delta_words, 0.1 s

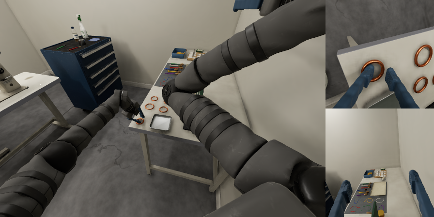R 293 24 486, 16 7 98, 99 -3 -16, 124. L -147 610 580, 23 91 34, 52 -41 75, 26. Camera 634, 0 67 74, 100 0 0

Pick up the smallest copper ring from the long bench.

R right 0 tipaway 0 L left 18 down 1 near 27 tipaway 0 open 1
